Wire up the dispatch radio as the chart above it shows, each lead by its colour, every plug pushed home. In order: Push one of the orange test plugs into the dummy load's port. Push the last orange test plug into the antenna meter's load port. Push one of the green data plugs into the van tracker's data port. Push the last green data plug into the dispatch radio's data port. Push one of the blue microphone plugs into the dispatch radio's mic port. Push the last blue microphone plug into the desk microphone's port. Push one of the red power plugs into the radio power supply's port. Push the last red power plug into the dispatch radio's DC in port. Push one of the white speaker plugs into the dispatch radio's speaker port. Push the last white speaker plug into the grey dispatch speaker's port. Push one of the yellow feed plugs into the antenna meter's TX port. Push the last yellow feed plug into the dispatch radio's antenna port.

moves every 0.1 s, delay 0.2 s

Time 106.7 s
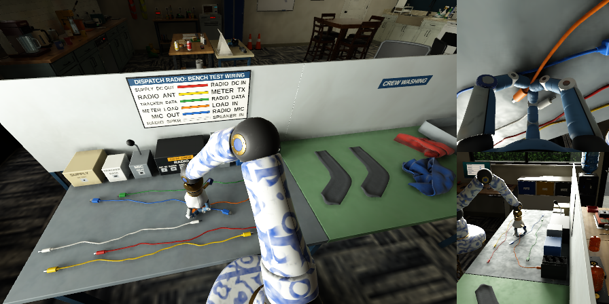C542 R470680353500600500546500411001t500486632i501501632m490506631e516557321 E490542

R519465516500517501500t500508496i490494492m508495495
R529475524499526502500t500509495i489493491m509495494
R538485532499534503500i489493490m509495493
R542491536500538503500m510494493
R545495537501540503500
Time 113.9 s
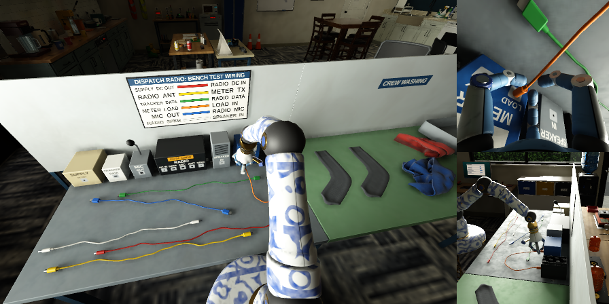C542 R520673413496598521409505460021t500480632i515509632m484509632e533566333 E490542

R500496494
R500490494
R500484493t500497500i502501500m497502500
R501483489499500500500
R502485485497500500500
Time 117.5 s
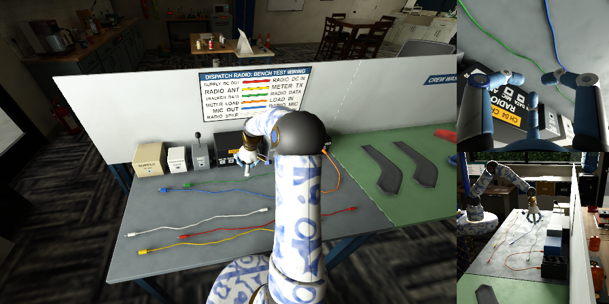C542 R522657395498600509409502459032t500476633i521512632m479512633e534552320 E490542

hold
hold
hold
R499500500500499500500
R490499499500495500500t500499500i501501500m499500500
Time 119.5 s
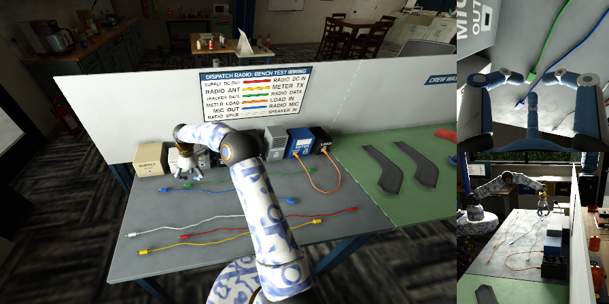C542 R456668389500600500512500401034t500475632i522512632m478512633e508575334 E490542

R500512500501500500500
hold
hold
hold
hold
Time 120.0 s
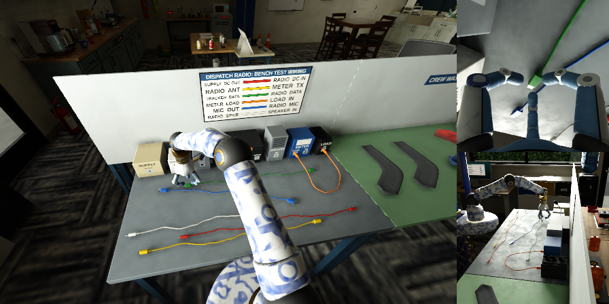C542 R453676389500600500518500402034t500475632i522512632m478512633e505580335 E490542

hold
R502500500
R504501499
R505502498
R505502498
R505503499
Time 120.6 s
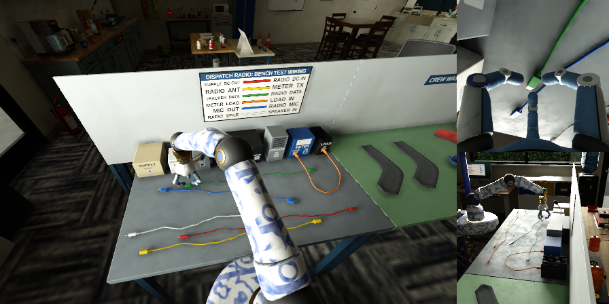C542 R454676389500600500518500402034t500475632i522512632m478512633e505579335 E490542

R505503498
R505503498
R505502499
R505502499
R503504499
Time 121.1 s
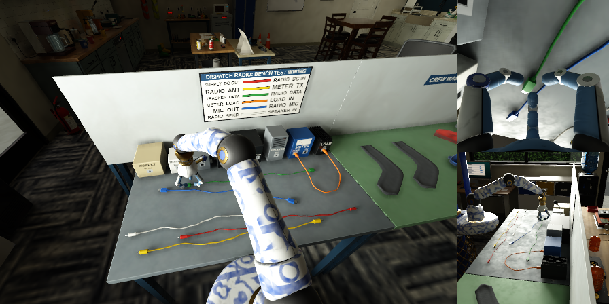C542 R456678388500600500518500402034t500475632i522512632m478512633e507578335 E490542

R501505500
R500506500
R500500500
Rm499501502
R500499500m498501502
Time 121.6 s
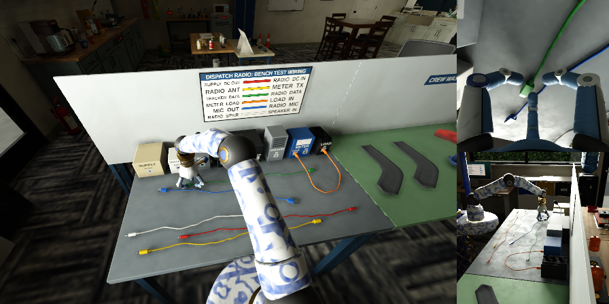C542 R457679388500600500518500402033t500475632i522512632m479511631e507578336 E490542

Rm499501501
hold
hold
R501499500t500498500i502501500m497502501
Rm497503501
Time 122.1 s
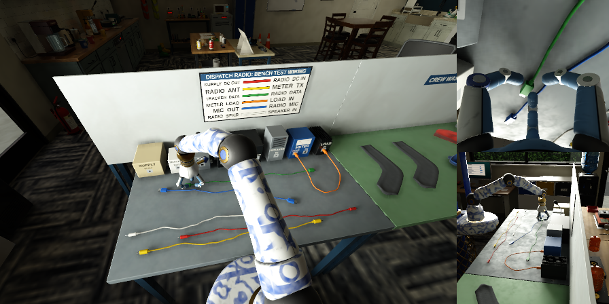C542 R457679388500600500518500402033t500475632i522512632m479512632e507578336 E490542

R500499500
Rm499501500
R500498500
R500495500
R500490500m500499500
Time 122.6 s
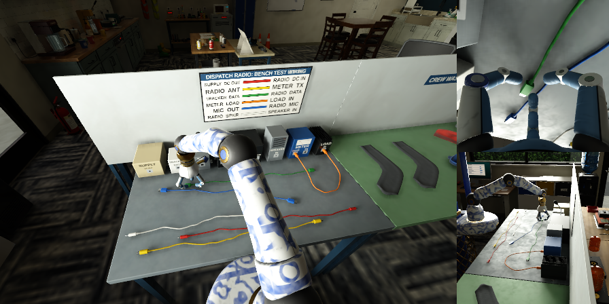C542 R457679388500600500518500402038t500473632i523513632m476515633e508578336 E490542

R499488500t500502500i498499500m502498500
R496492500t500503499i497498499m504498498
R491500500499501500500t500501500i499499500m502499500
R489504499t500502499i496498498m504498498
R490504499t500500501i500500501m500500501
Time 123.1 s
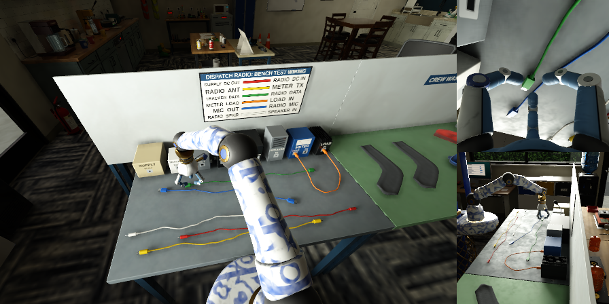C542 R456675388500600500518500402034t500475632i522512632m478513632e508576335 E490542

hold
Ri502501501m498501501
hold
hold
hold
R501502500
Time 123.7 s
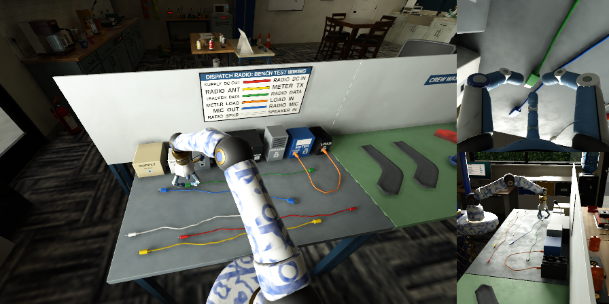C542 R453676387500600499517499401034t500475633i522512633m478513633e505579335 E490542

R502504500501499501500
R503505500
R504504499
R502505499
R501505500
R500506500
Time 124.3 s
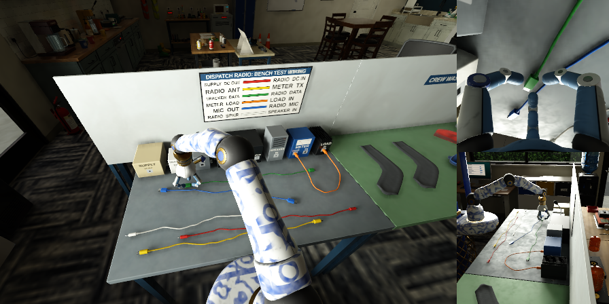C542 R454678387499600500518500402034t500475633i522513633m478513633e506579335 E490542

R500506500
R500499500
hold
Rm498501503
Rm499500501
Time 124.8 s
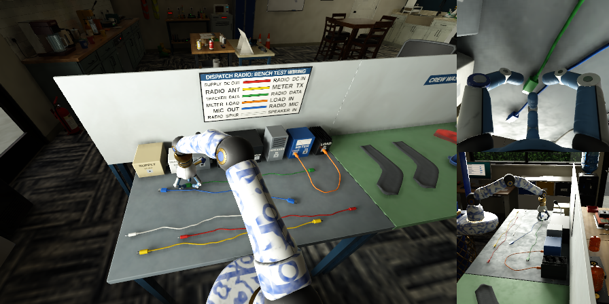C542 R454679387499600500518500402033t500475633i522513633m479512631e506579336 E490542

hold
Rm499501501
Rt500498500i502501500m497502501
R500499500
Ri501501500m497503501
R500499500m497502501
R500498500m499501500
R500497500m501499500
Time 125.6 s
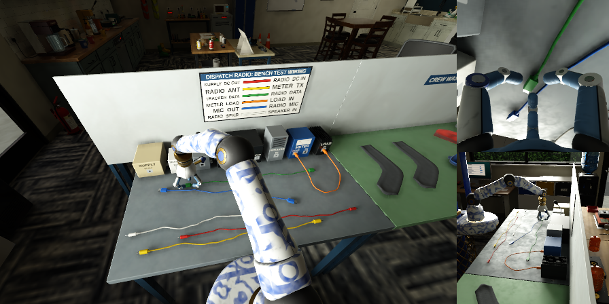C542 R454679387499600500518500402038t500473633i524513633m476514633e506579336 E490542

R500493499
R501489499
R499490500t500501499i499499499m502499499
R496498500500500499500t500504498i495497498m505497497
R495504500t500502499i498499499m503498499
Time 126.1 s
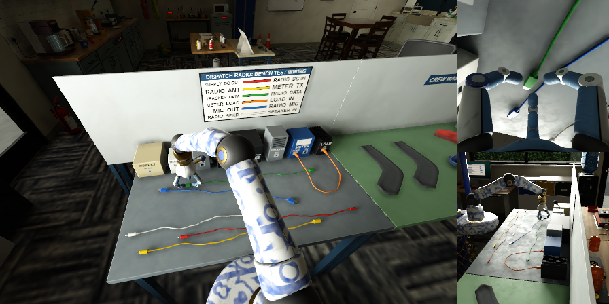C542 R454676387499600500518500402038t500473633i523514633m476514633e506578335 E490542

Rt500504498i494497497m506496497
Rt500499501i501501501m499501501
hold
hold
R501500500t500505501i496498501m504497501
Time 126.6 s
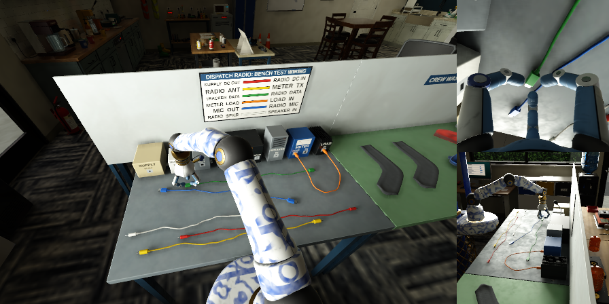C542 R453676387500600500518500402028t500477631i519511630m481511631e505579335 E490542

R504500500t500511500i491495500m509495500
R506501500t500502499i498499499m502499499
R506501500t500504498i495496497m505497497
R505501500t500502500i497498500m503498500
R505501500t500503501i497498501m503498501
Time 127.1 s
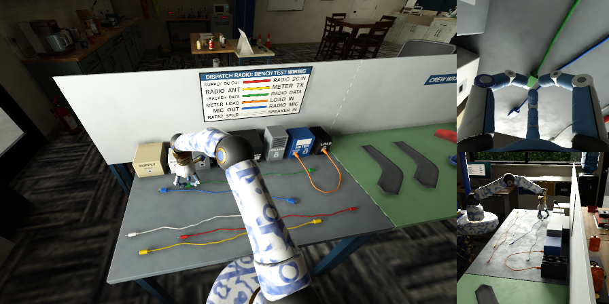C542 R454676387500600500518500402020t500482632i515509632m485509632e506578335 E490542

R506501500499499500500t500503501i498499502m502499502
R506501501t500502499i497499499m502498499
R506502501500500500500t500499500i499500500m500499500
R506502500t500503498i495497497m505497497
R506501500t500500501i501500501m500501501
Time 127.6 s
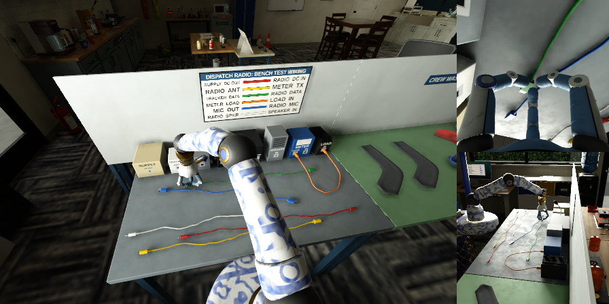C542 R457677387500600500519499402013t500485633i513507633m488507632e508578335 E490542

R506501500t500502499i498498499m502499499
R505502500t500500501i502501501m498501501
R503503500m498501501
R501505500i502501501
R501506500
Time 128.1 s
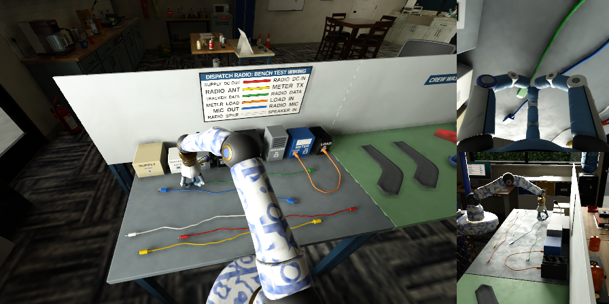C542 R460678387500600500519500402009t500486632i510506631m490506631e509577335 E490542

R500506500
R500506500
R500506500
R500505500
R500506500
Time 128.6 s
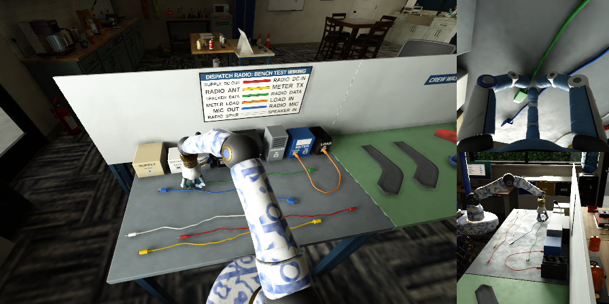C542 R460681387500600500519500402011t500486632i512507632m488507632e509578336 E490542

R500500500
Rt500499501
hold
Rt500499501
hold
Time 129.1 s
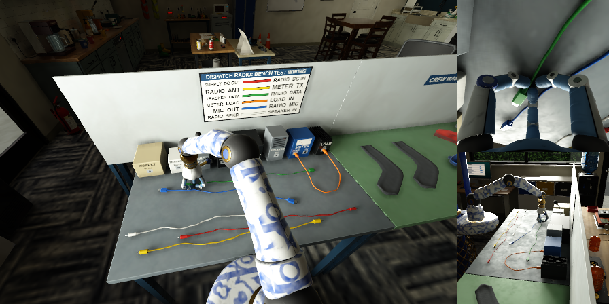C542 R460682388500600500519500402011t500486632i512507632m488507632e509579336 E490542

hold
R500500499t500495501i503502500m497502500
Rt500488501i508505500m492505500
R500500499t500484501i509506500m491505500
R500500499t500486501
R495500499t500491500
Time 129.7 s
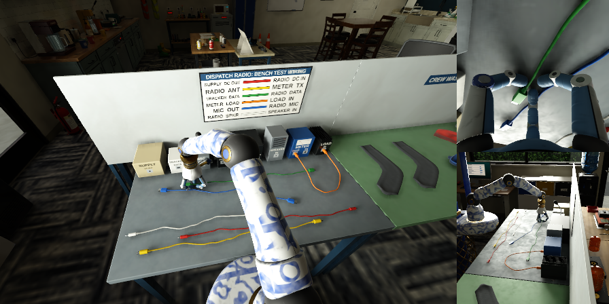C542 R460682387500600500519500402019t500482633i515508632m485509632e509578336 E490542

R490500498
R491501498t500499500
Rt500501500
R500500500t500500501i497498499m503498499
Rt500505499i492495496m508495496
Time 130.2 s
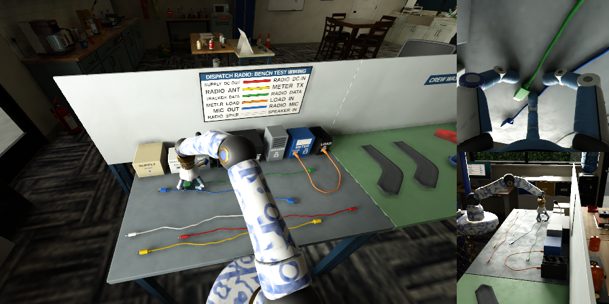C542 R458682386500600500519500402038t500468632i521513632m479512632e507579336 E490542

Rt500509497i488493493m512493493
Rt500508496
R500499500t500508497i492495497m508495497
Rt500499503i505502506m496503506
Rt500502504i502501507m498501507
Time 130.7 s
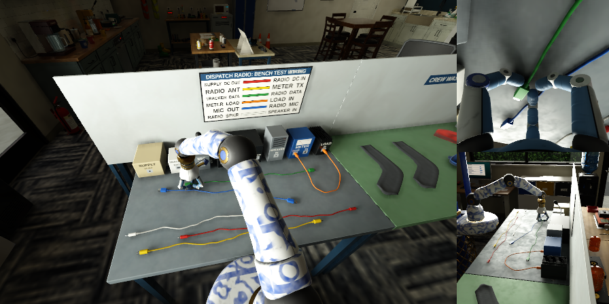C542 R457682386500600500519500402015t500477629i510506626m490506626e507579336 E490542

Rt500503503i501501505m499501505
Rt500506501m503499502
Rt500506500i496498500m504498500
Rt500501500i496498500m500499500
Ri496498500
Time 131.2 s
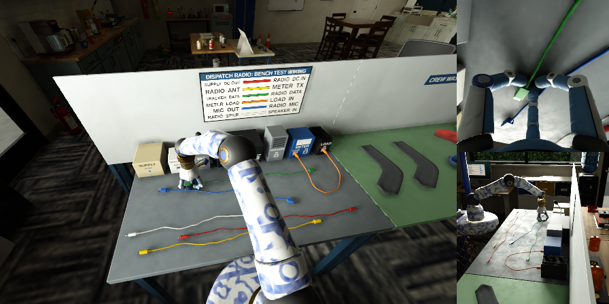C542 R457682387500600500519500402013t500482633i511506632m489507633e507579336 E490542

Ri496497500m499499499
Ri496497500
Ri496497500
Ri496498500
Ri495498500
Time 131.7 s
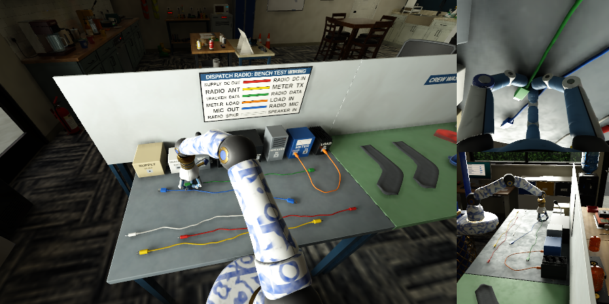C542 R457682386500600500519500402009t500482633i506503633m489507633e507579336 E490542

Rt500505498i496498497m504497497
Rt500508496i493496493m509494494
Rt500511494i490494490m513493491
hold
hold
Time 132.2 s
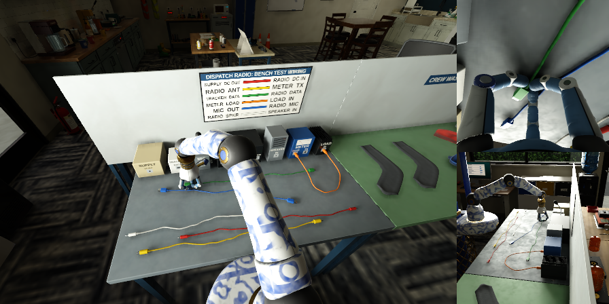C542 R457682386500600500519500402004t500484632i502501632m490506632e507579336 E490542

Rm511493492
Rt500509495
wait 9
R500490500
R500478500
R497465498
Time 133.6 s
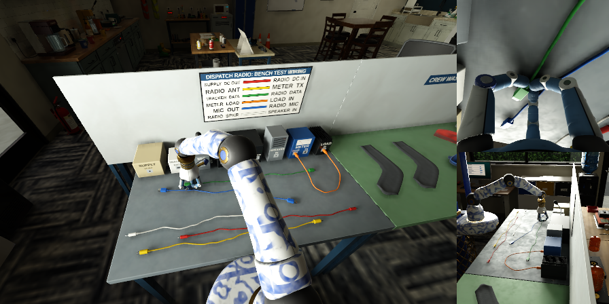C542 R457682386500600500519500402003t500485632i502501632m491506632e507579336 E490542

R492457495
R481456489
R470460483
R461465478
R456468475
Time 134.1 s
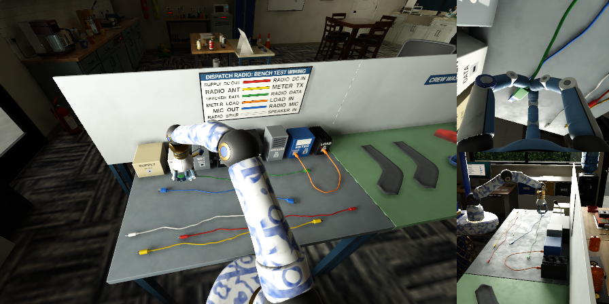C542 R452662383500600500518500402003t500485632i502501632m491506632e508571331 E490542

R458473476500502501500
R463478480500506501500
R474486488501513502500
R484495495503520503500
R495502502504526504500
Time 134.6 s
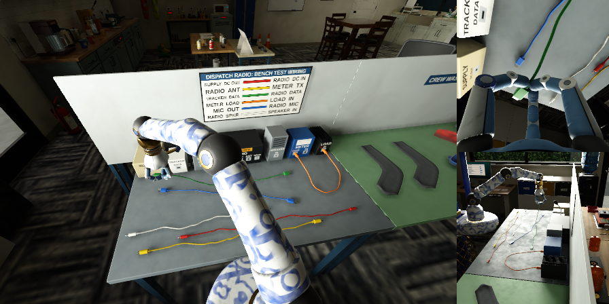C542 R432648372499600501513501401003t500485632i502501632m491506632e497569324 E490542

R502507507505531505500
R507512511506534506500
R511515513506536506500
R514517515506538505500
R515519517506538505500
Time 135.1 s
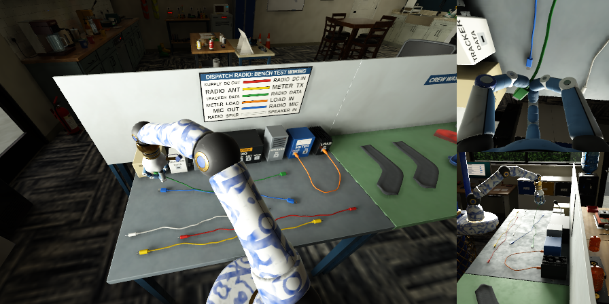C542 R431651375494599512461508408003t500485632i502501632m491506632e496566320 E490542

R514521518506537505500
R513521518506534505500
R510519516505528504500i489494490
R507517513504521503500
R504516511503515502500
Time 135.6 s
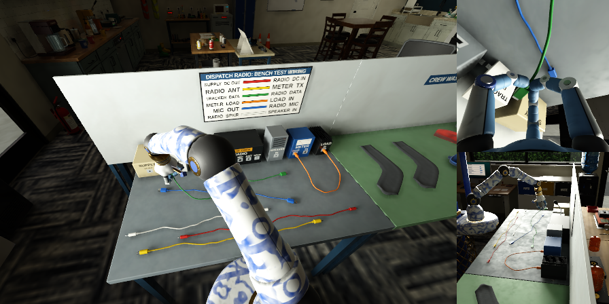C542 R438661385497597525413510452003t500485632i502501632m491506632e494565318 E490542

R502516511502510501500
R501518511501505501500
R499520512
R499520511
R498516510501500500500
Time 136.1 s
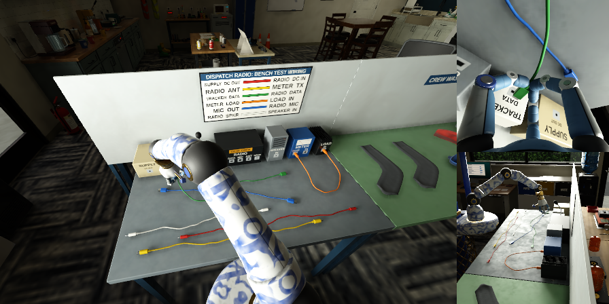C542 R439671391499596529405508471003t500485632i502501632m491506632e489571320 E490542

R499509506
Rt500509494
hold
hold
Rm512492492
hold
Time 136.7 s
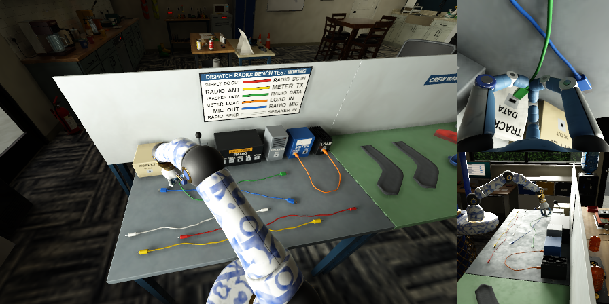C542 R439676394499595530405508471003t500485632i502501632m491506632e487577323 E490542

R500498502498501496500
R499496504496501493500t500508495i491494492m509494493
R499497503497501495500t500507497i492495494m507495495
hold
Rt500507496
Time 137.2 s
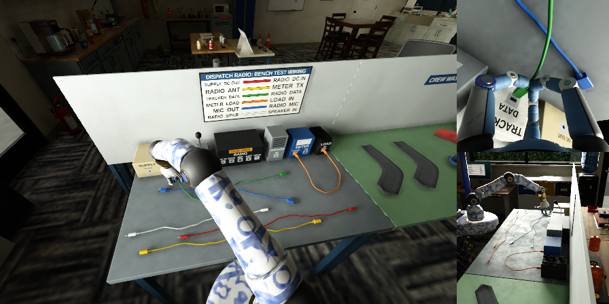C542 R439675395504596527405512472002t500485632i502501632m492505632e486580324 E490542

Rm508494494
R500499500500500499500
R500497501499499498500
R501496503498498497500
R501496504498499497500
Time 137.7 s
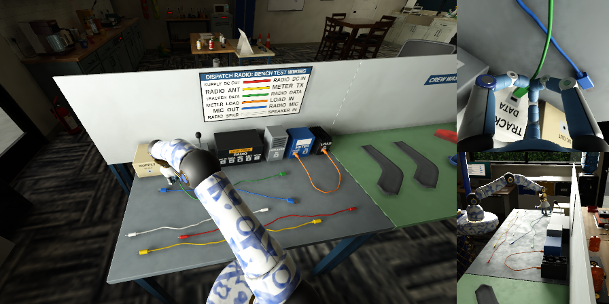C542 R439675395507596526405514472002t500485633i502501632m492506633e485581324 E490542

R500498504
R499500503
R499502504
R499502505
R499500505
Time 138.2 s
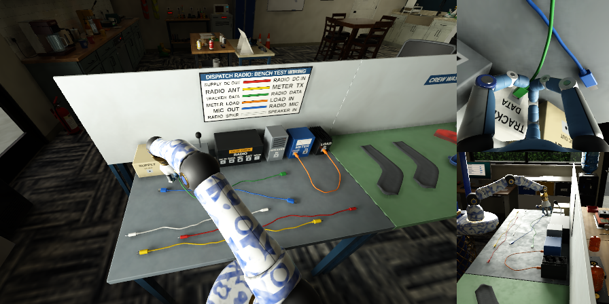C542 R439674397510596524406517470002t500485633i502501632m492506633e485585325 E490542

R499499506t500508495i491494492m509494493
R500498507501499501500t500509495i490493491m510493492
R500497507502499502500t500510494i489493490m511492491
R501496507503500503500
R501496507503500503500
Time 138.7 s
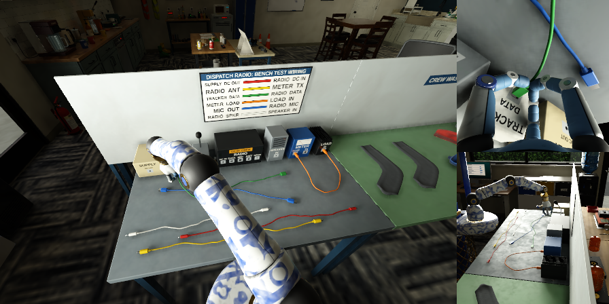C542 R438674398509597524406517470002t500485633i502502632m492506633e484587327 E490542

hold
R501498508
R500501501500500500500
hold
hold
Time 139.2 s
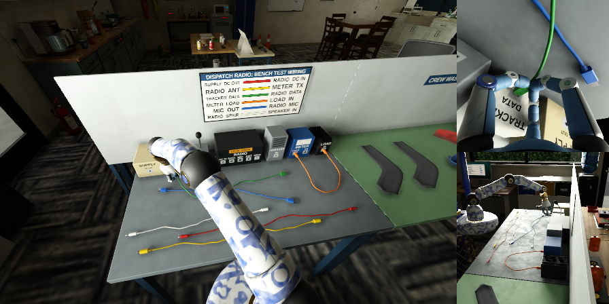C542 R438674398506596527405514471002t500486632i502502632m492506632e485583326 E490542

hold
hold
hold
R501499500
R501499498
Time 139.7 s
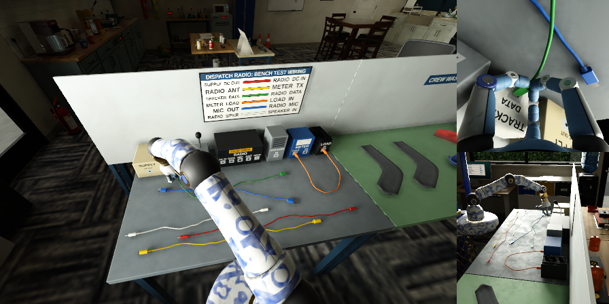C542 R438674397506596527405514471002t500486633i502502632m492506632e485583325 E490542

R501499498
R500500497t500507496i492494493m508494494
R501500497
R501500497
hold
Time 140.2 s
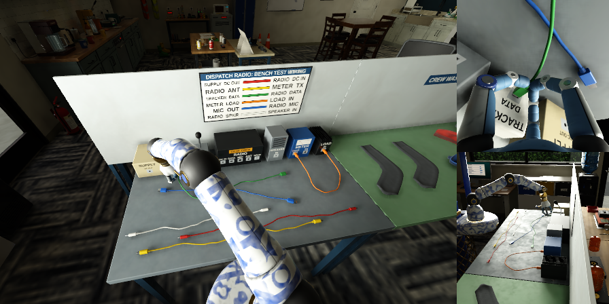C542 R438674396506596527405514471002t500485633i502502632m492506633e485582324 E490542

R500499499
hold
hold
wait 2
R501498499496496501500
R502497498493493502500
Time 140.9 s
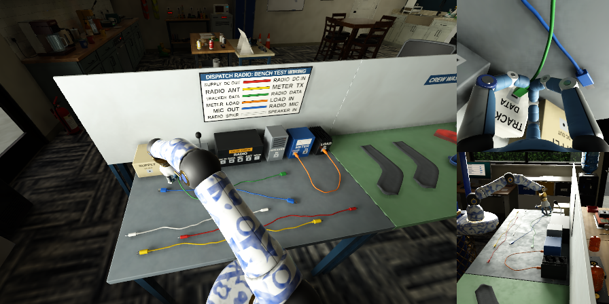C542 R438674396506596527405514471002t500485633i502502632m492506633e485581324 E490542

R502497499m509494493
R501498499498498501500m508494494
hold
hold
hold
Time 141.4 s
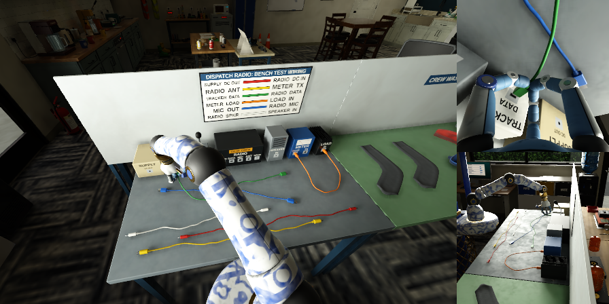C542 R439673395503598521407510464002t500485633i502502632m492506633e488581326 E490542

R501500502
R501499503
R501500504
R499501503
R499502504501500499500
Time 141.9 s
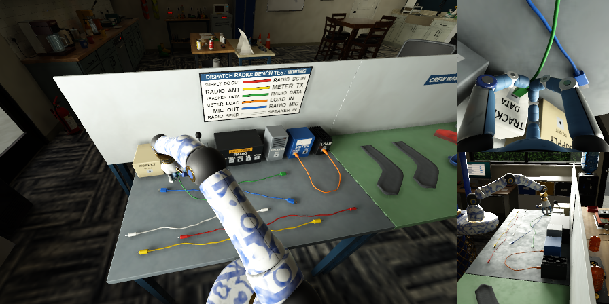C542 R439673395503598521407510464002t500485633i502502632m492506633e489581327 E490542

R498502504
R499501505500500500500
R499500506
R500499506t500508495i490494492m509493493
R501499506500500501500t500509495i489493491m510493492
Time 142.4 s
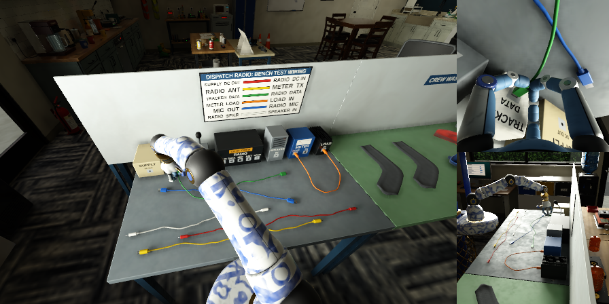C542 R438674397503598521407511464002t500486633i502502632m492506633e488584328 E490542

R501498507t500509494i488492490m511492491
R501498507501500502500
R501498507t500509494
R501501502500500499500
hold
